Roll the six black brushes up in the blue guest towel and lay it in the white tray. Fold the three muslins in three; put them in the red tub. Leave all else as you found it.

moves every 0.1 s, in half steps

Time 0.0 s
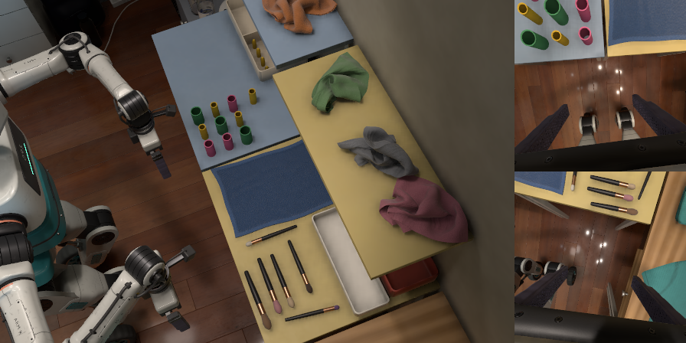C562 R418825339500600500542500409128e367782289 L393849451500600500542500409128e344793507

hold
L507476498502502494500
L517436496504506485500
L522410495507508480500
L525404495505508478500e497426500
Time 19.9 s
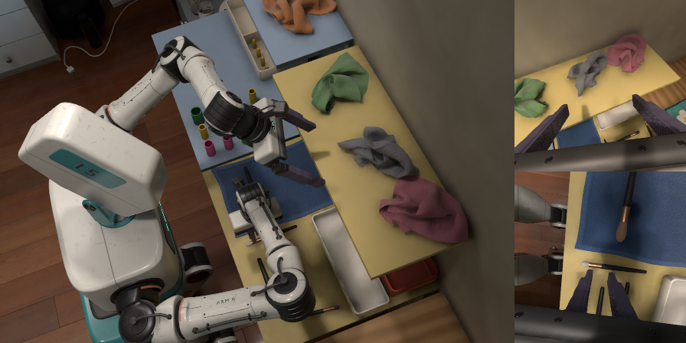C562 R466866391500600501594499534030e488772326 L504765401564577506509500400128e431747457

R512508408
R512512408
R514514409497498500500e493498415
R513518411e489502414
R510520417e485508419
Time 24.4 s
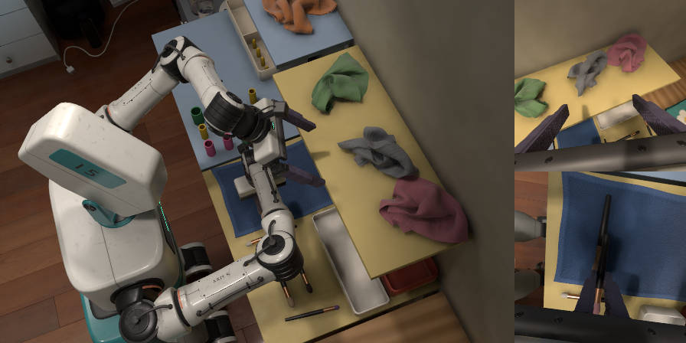C562 R468867418500600499594501534015e483777348 L504765401564577506509500400128e431747456

R498514582
R498516582503502500500
R498520577
R500522547501500498500
R500524516e487512518
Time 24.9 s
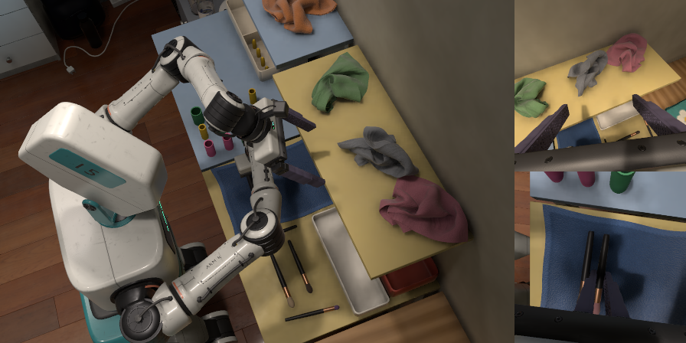C562 R468873438499600499594501534015e473786365 L504765401564577506509500400128e431747456

R502526501e497508503
R501526498e500510500
R498518499
R494508498
hold
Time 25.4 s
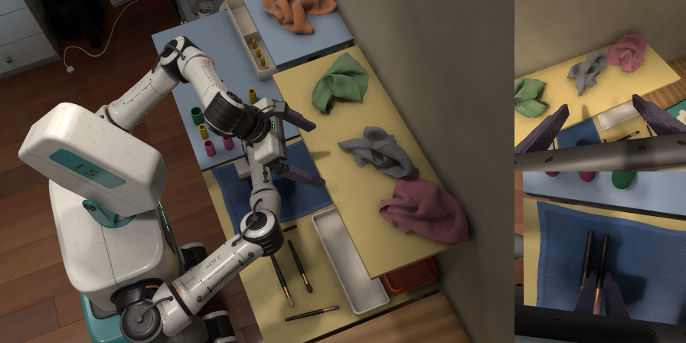C562 R467877437500600500594500534015e473788366 L504765401564577506509500400128e431747457

hold
hold
R501500498500500500506
hold
R500502500
hold
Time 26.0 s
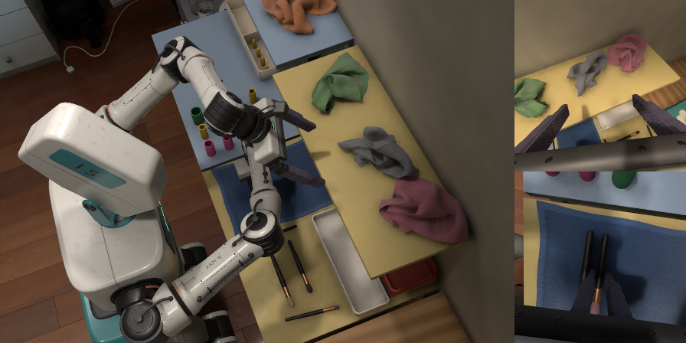C562 R467877437500600500594500534021e473787366 L504765401564577506509500400128e431747457

hold
hold
hold
hold
R502468488
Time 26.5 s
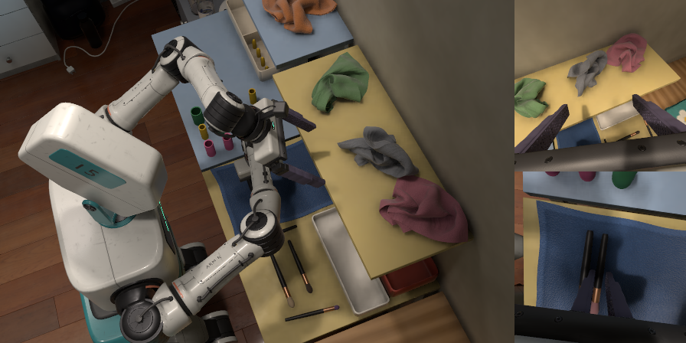C562 R467877437500600500594500534021e473788366 L504765401564577506509500400128e431747457

R504440474
R510448448
R514474422499500502509e540464431
R517488412e539470423
R517492409500498500500e536478418
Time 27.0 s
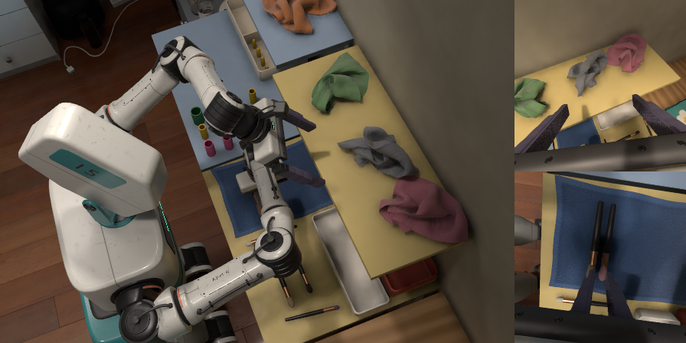C562 R470867419500600501594500534027e482778350 L504765401564577506509500400128e431747457

R515496408e529478420
R517496409
R515498411
R517502409
R517504409
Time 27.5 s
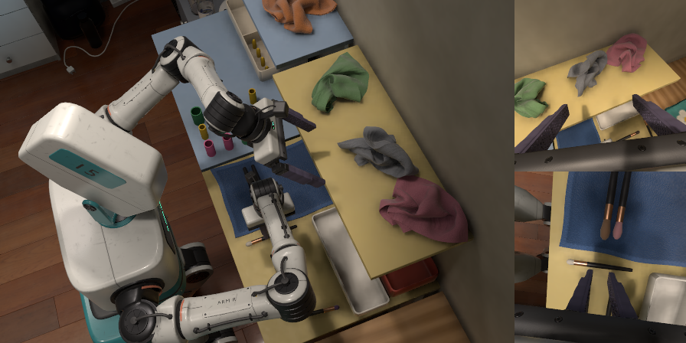C562 R475867394500600501594499535030e489774327 L504765401564577506509500400128e431747457

R515508411e503494419
R515512411e498492422
R515514411497498500500e495500420
R515516411e492510414
R515520418e488510422
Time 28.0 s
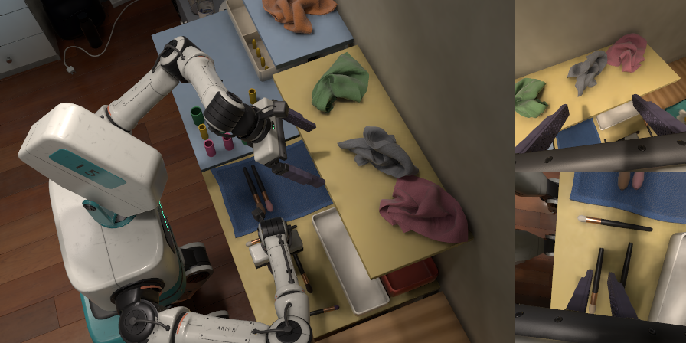C562 R479870370500600500594500535030e488774303 L504765401564577506509500400128e431747457

R509526450e492510459
R503530484
R500532500
R499530502
R500518500
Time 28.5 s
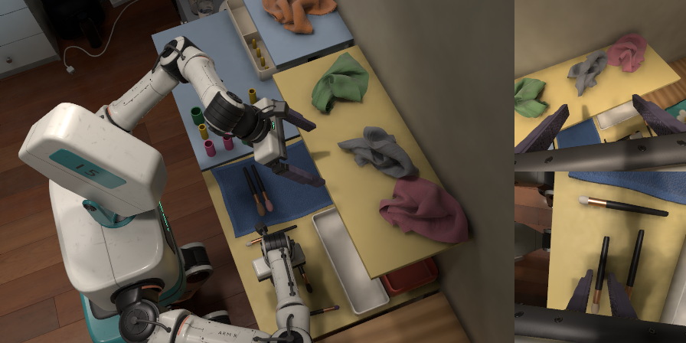C562 R480878366500600500594500535030e488777299 L504765401564577506509500400128e431747456

hold
hold
R500500500500500500497
hold
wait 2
R500500500500500500497
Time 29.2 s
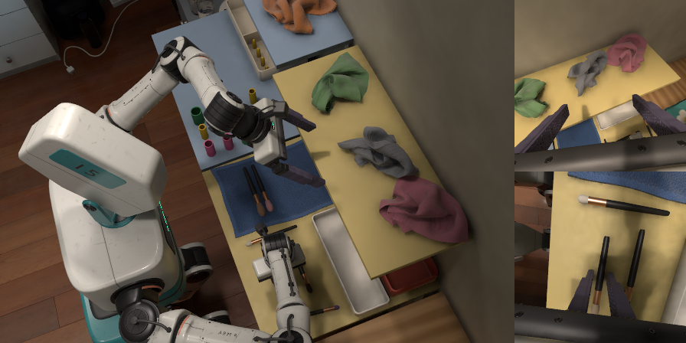C562 R480878366500600500594500535024e488778299 L504765401564577506509500400128e431747456

hold
R500500500500500500497
hold
R500500500500500500497
hold
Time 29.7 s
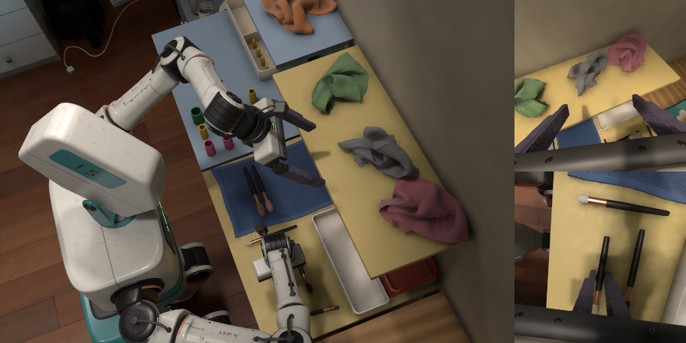C562 R480878366500600500594500535018e488778299 L504765401564577506509500400128e431747456

R500500500500500500497
hold
R500500500500500500497
hold
R500500500500500500497
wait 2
R500468506500500500497
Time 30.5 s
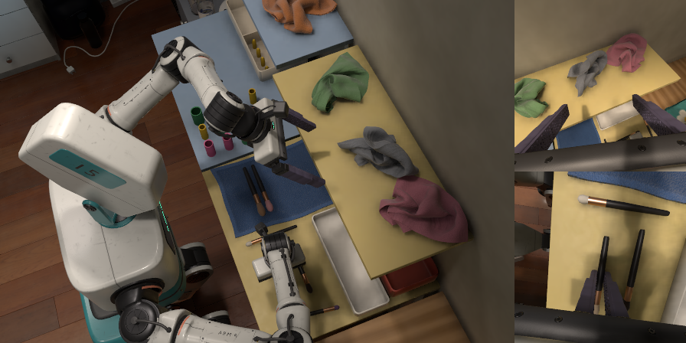C562 R480878366500600500594500535014e488778299 L504765401564577506509500400128e431747456

R499440517
R497448544
R494472569e510484566
R494486581e509490582
R494488584e506496579
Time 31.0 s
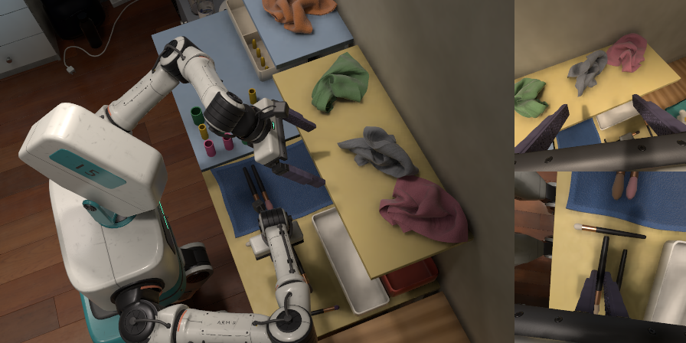C562 R479868379500600500594500535014e489773310 L504765401564577506509500400128e431747456

R493492583502502501500e502502578
R493494583
R493498583
R493498583
R494500584
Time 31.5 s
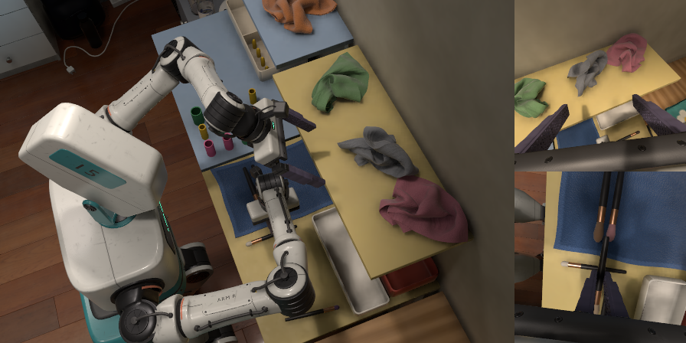C562 R477866402499600500594501535014e488775332 L504765401564577506509500400128e431747456

R494504584e482510574
R494506581
R494508581
R494510581501502498500
R495512583
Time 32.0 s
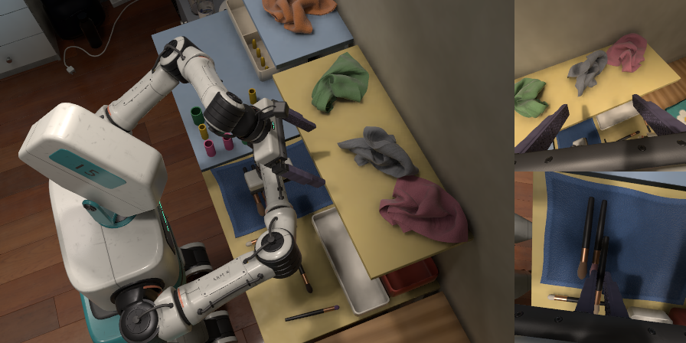C562 R475868425499600500594501534014e481780353 L504765401564577506509500400128e431747456

R494516581
R493520576e452526572
R497522547
R501522517
R504522501
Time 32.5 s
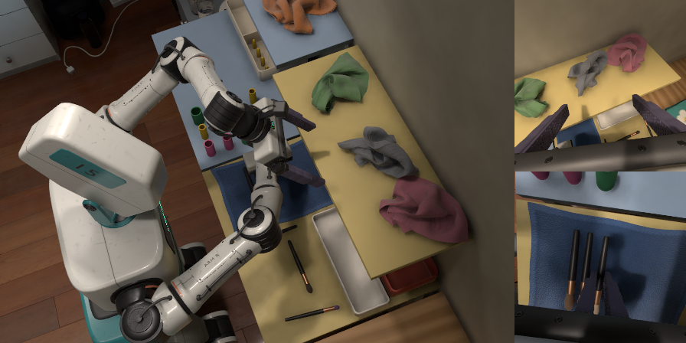C562 R473873440500600500594500534014e472787367 L504765401564577506509500400128e431747456

R501522498
R496514499
R493506496
R491502495
R491502495
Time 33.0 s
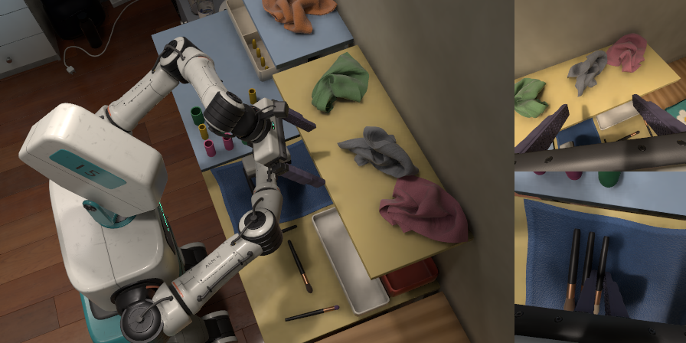C562 R472877439500600500594500534014e472789367 L504765401564577506509500400128e431747456

R494502498
hold
hold
hold
hold
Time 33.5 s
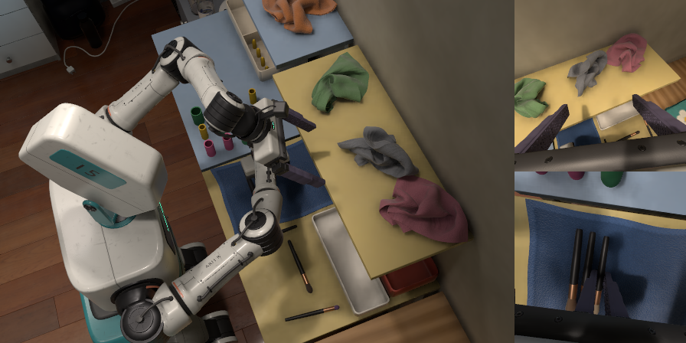C562 R471877439500600500594500534014e472788366 L504765401564577506509500400128e431747456

R498500499500500500506
hold
hold
hold
hold
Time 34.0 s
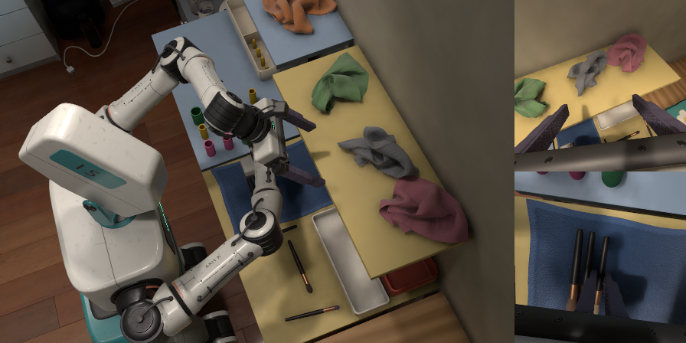C562 R471877439500600500594500534014e472788366 L504765401564577506509500400128e431747456

hold
hold
hold
hold
hold
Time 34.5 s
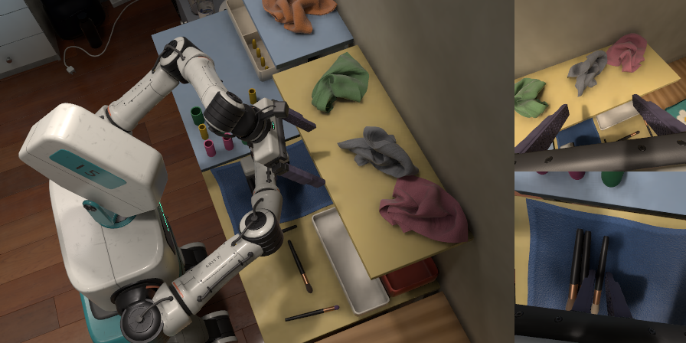C562 R471877439500600500594500534020e472788366 L504765401564577506509500400128e431747456

hold
hold
hold
hold
hold
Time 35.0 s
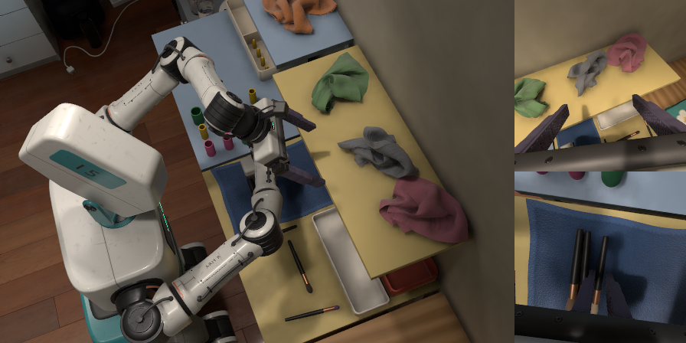C562 R471877439500600500594500534020e472788366 L504765401564577506509500400128e431747456

hold
hold
hold
hold
hold
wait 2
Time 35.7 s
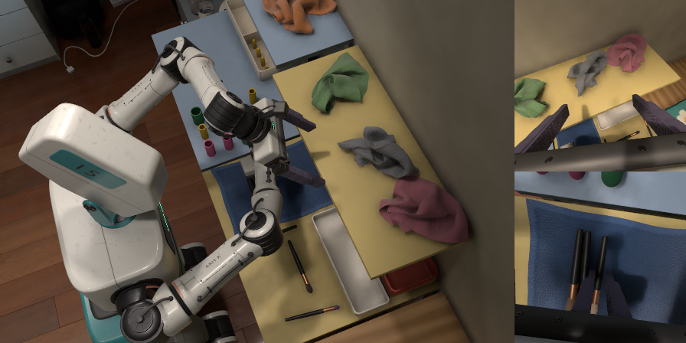C562 R471877439500600500594500534020e472788366 L504765401564577506509500400128e431747456

hold
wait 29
R502470491
R508444478
R516450453e533458452
R521474432499498502512e539464436
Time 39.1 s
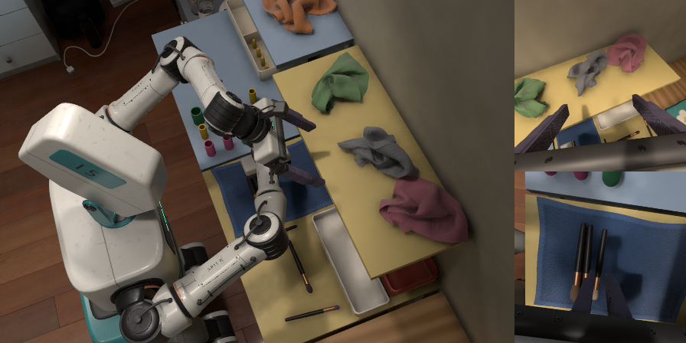C562 R473869433500600500594499534020e477782360 L504765401564577506509500400128e431747456

R525488421
R526494420
R526494420
R525496419e526486423
R526498420e521484423
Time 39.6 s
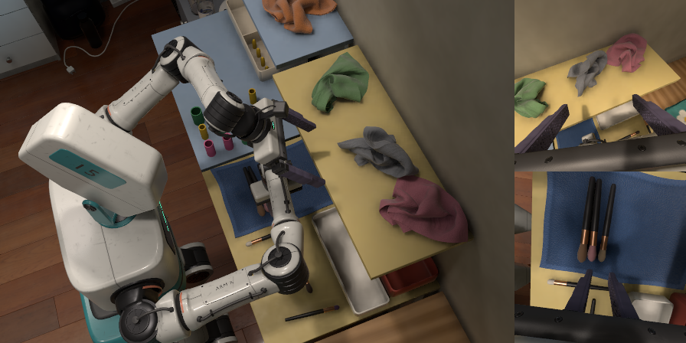C562 R480866411500600500594500535032e486777340 L504765401564577506509500400128e431747457

R526502420e515484426
R525506419
R525506421500498500500
R525510421
R525514421
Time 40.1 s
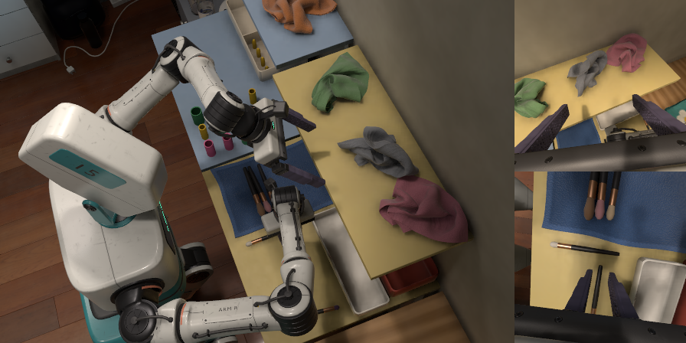C562 R487868390500600501594499535032e490775318 L504765401564577506509500400128e431747457

R525518421e497500432
R522522427
R513526456
R506530484
R501532498
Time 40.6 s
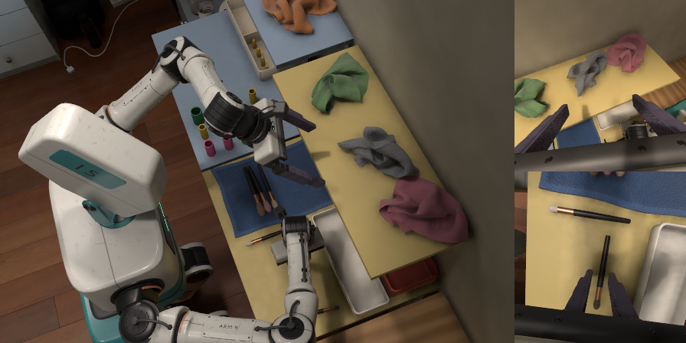C562 R492873375500600501594500535032e489778306 L504765400564577506509500400128e431747456

R500530503
R500518500
hold
hold
hold
R502500501500498500497
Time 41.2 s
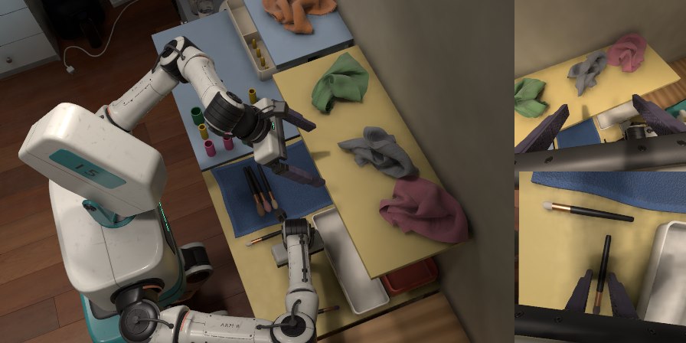C562 R492878375500600500594500535032e489780307 L504765401564577506509500400128e431747456

hold
hold
R500500500500500500497
hold
R500500500500500500497
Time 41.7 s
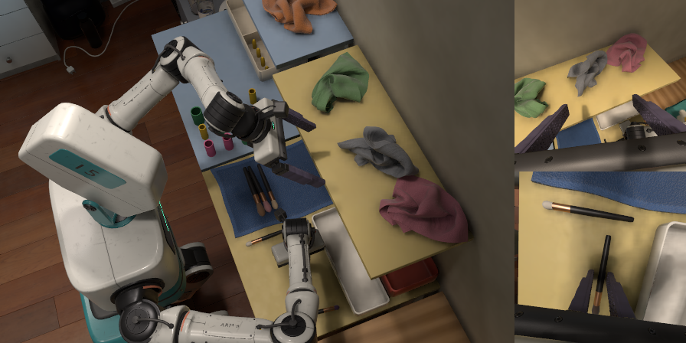C562 R492878375500600500593500536026e490780307 L504765401564577506509500400128e431747456

hold
R500500500500500500497
hold
R500500500500500500497
hold
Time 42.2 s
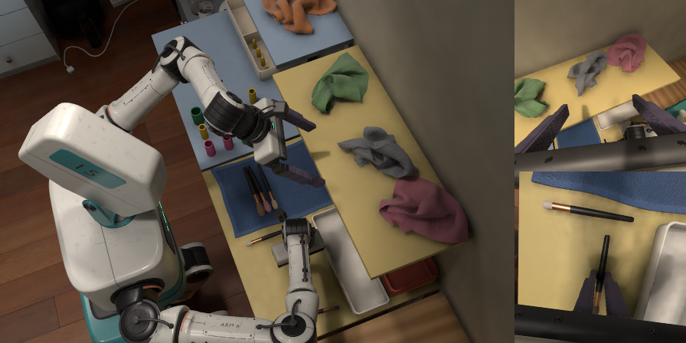C562 R492878375500600500593500536017e490780307 L504765401564577506509500400128e431747456

R500500500500500500497
hold
R500500500500500500497
hold
R500500500500500500497
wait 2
R496466507500502500497
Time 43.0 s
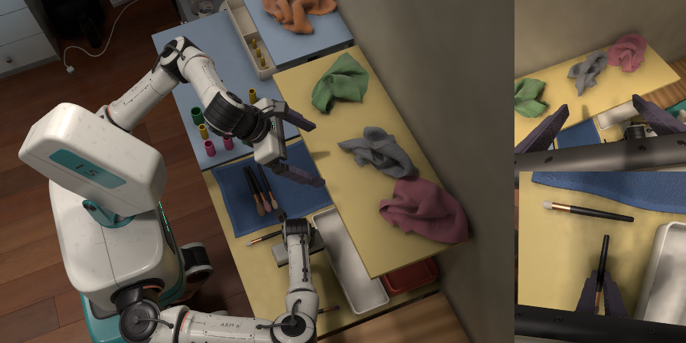C562 R492878375500600500593500536013e490780307 L504765401564577506509500400128e431747456

R494438519
R491446545
R486472569e503484568
R483486582
R483490585
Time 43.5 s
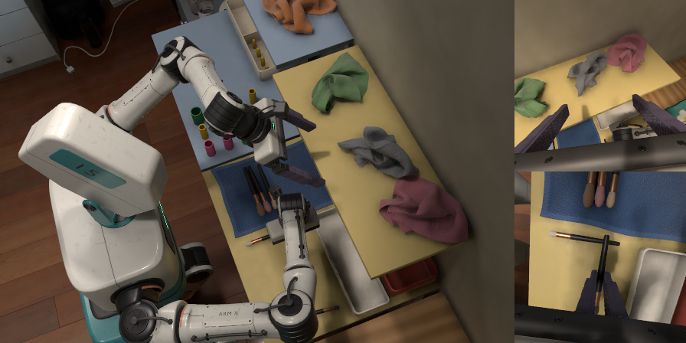C562 R489867389500600500594500535013e489775318 L504765401564577506509500400128e431747456

R483494585
R484496584
R484498584500502500500e485506576
R483500585e480508580
R483504585e475512579
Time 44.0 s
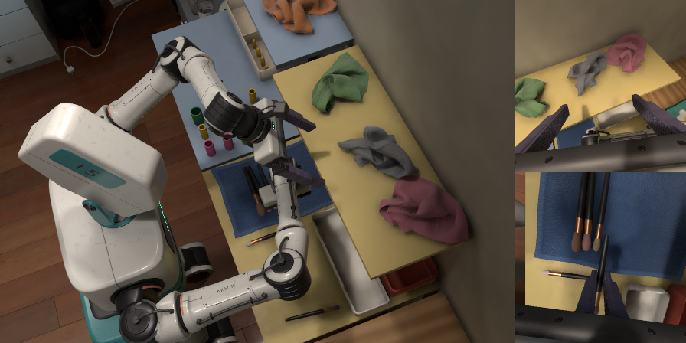C562 R484867412499600499594501534013e486778341 L504765401564577506509500400128e431747456

R484506584e471516578
R484510584
R483514582
R483518582501502498500
R485520576
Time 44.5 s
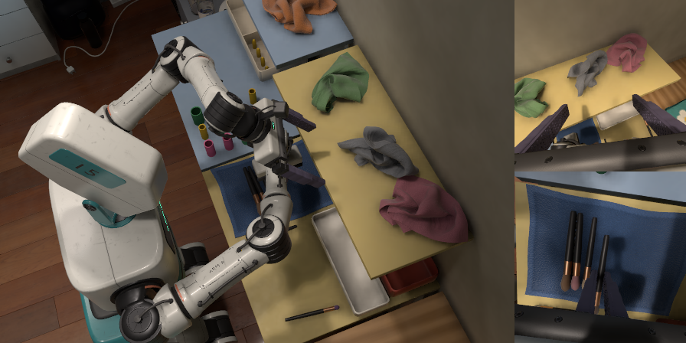C562 R479870435499600499594501534013e475785363 L504765401564577506509500400128e431747456

R491522548
R500522516
R504524501
R500522500
R496514499
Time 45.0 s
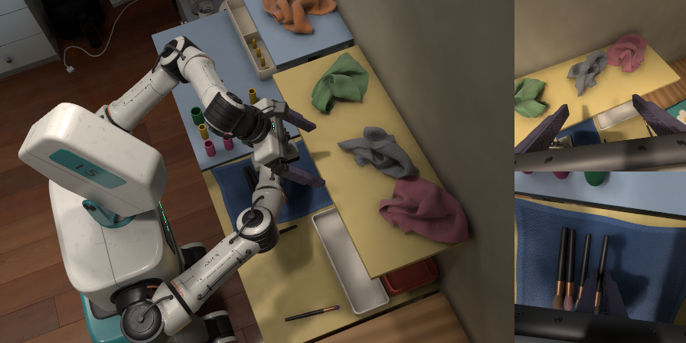C562 R478876441500600500594500534013e470791369 L504765400564577506509500400128e431747457

R493506496e505506494
R491502495e506506492
R490500497
R490500497
R493500496
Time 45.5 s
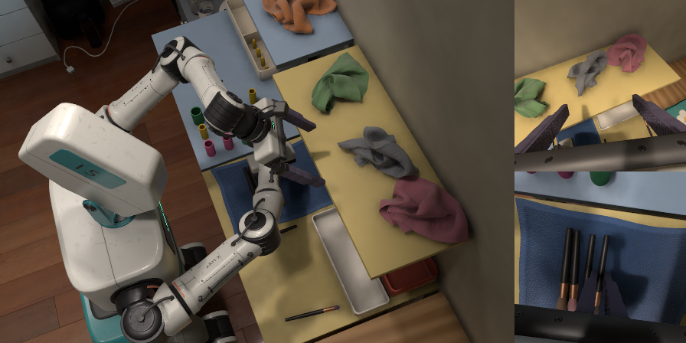C562 R475877440500600500594500534013e471791367 L504765401564577506509500400128e431747456

hold
R498500499
hold
hold
hold
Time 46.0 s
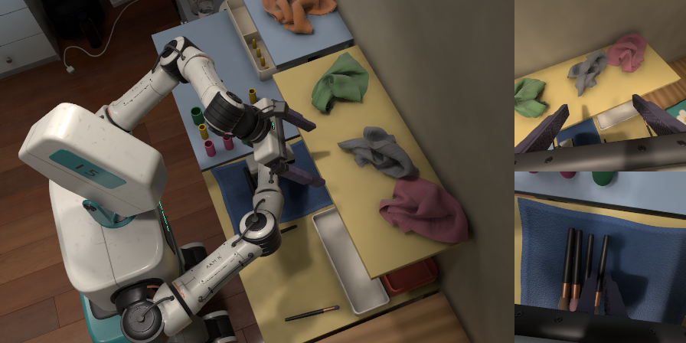C562 R475877440500600500594500534013e472791367 L504765401564577506509500400128e431747456

hold
hold
R500500500500500500506
hold
hold
hold
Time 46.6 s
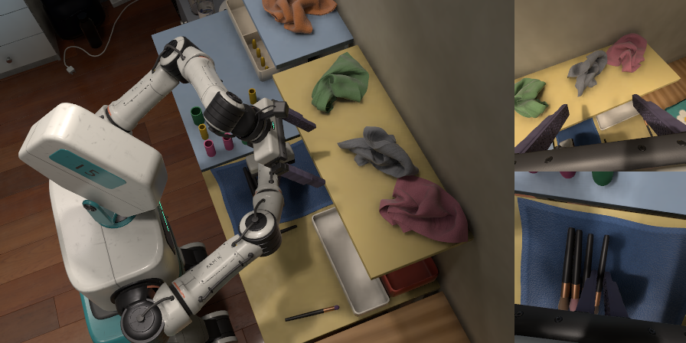C562 R475877440500600500594500534014e472791367 L504765401564577506509500400128e431747456

hold
hold
hold
hold
hold
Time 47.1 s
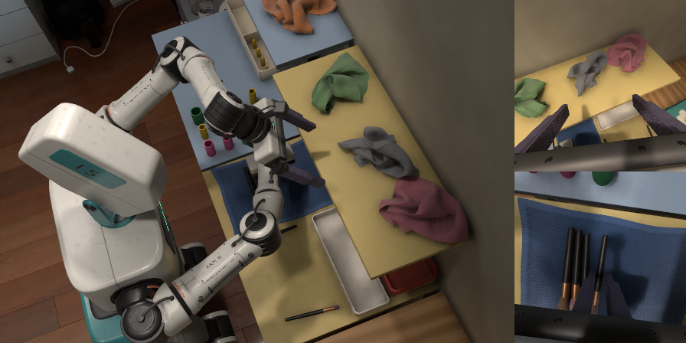C562 R475877440500600500594500534019e472791367 L504765401564577506509500400128e431747456

R500470500500504500500
R500442500500510500500
R500452494500520500500
R498478487500530500506
R498490480500536500500
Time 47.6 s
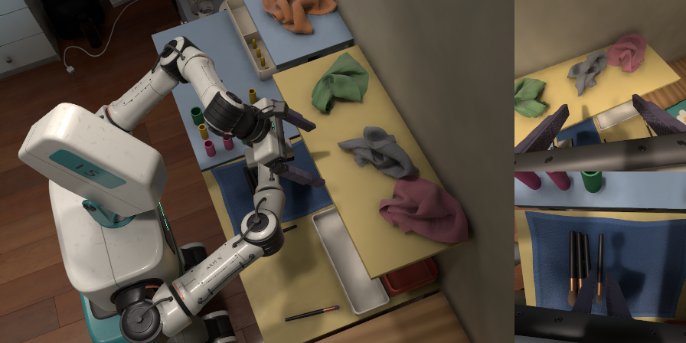C562 R475868439500600500598500520019e474786365 L504765401564577506509500400128e431747456

R498490475500536500500
R499490470500536500500e519482472
R499492465499536502500e519478469
R498494462499536502500
R497494461500536500500
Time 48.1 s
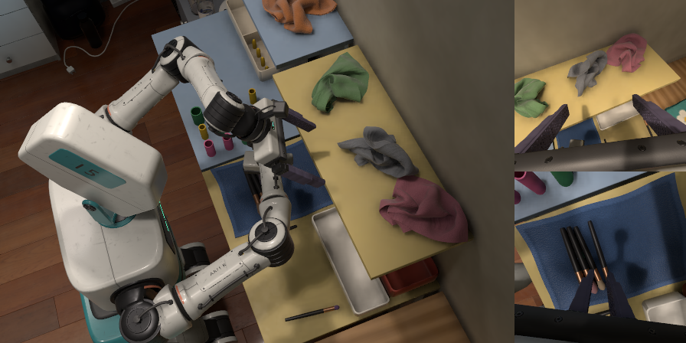C562 R474866430500600500599500485025e479781357 L504765401564577506509500400128e431747457

R497494461500536500500
R498496462499536502500
R500498463499536502500
R499500465500536500500e512486471
R497500463500536500500e512486468
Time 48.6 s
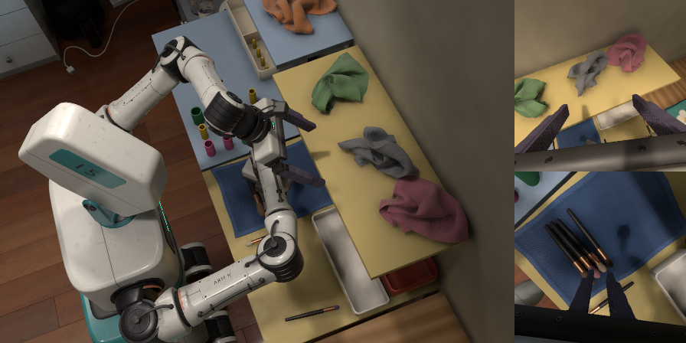C562 R474865420500600500588500453025e483778347 L504765401564577506509500400128e431747457

R497502463499536502500e510488469
R498504462499536502500e509488471
R498506462500536500500
R497508463500536500500
R497508463500536500500
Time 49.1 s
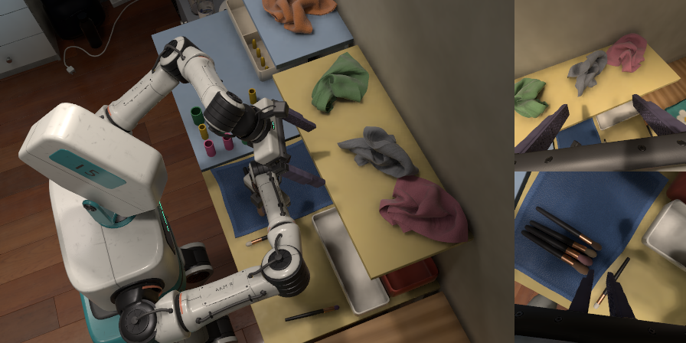C562 R473866410500600501567500426025e486775339 L504765401564577506509500400128e431747456

R498510462499536502500
R498512462499536502500
R497514463500536500500
R497516466500534500500
R500520479500522500500
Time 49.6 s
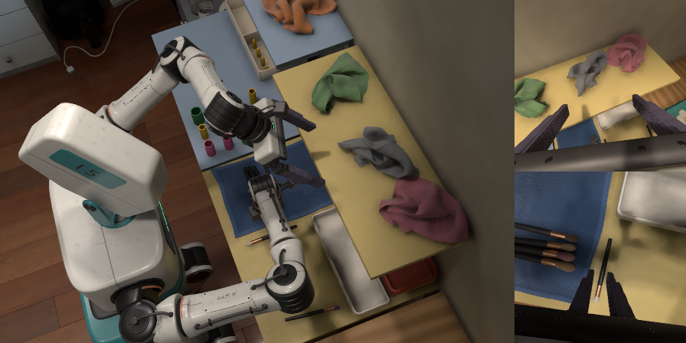C562 R473869400500600501538500408025e488775331 L504765401564577506509500400128e431747456

R501524493e500506503
R500526500
R499526502
R500526500
R500524500
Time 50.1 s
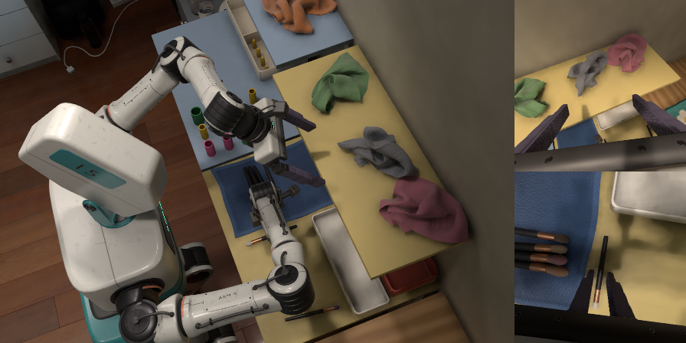C562 R473876399500600500535500406025e488778332 L504765401564577506509500400128e431747456

R500516500
hold
R500500500
hold
R500500500500500500497
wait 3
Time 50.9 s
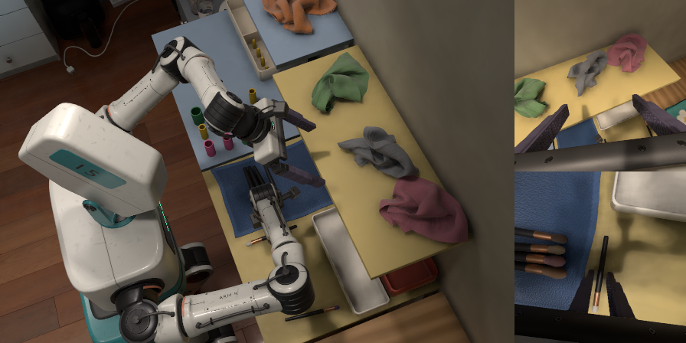C562 R473878399500600500535500406025e489779332 L504765401564577506509500400128e431747456

hold
R500500500500500500497
hold
R500500500500500500497
hold
